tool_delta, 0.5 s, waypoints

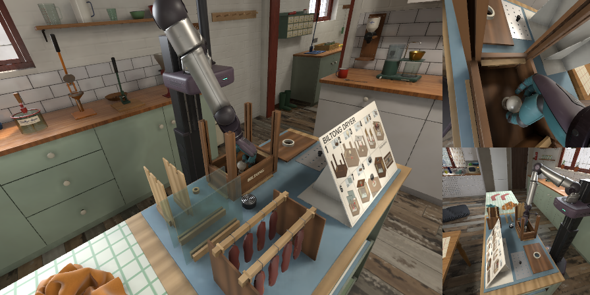R 52 521 737, -24 97 3, 97 24 -9, 30, tips 15 15 124, 15 78 125, 7 44 74, -10 40 66, -22 39 59. Base. Camera 597, -4 51 86, 100 8 0

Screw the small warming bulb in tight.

R500497500501472384499t500500500i500500500m500500500r500500500l500500499 B500500500
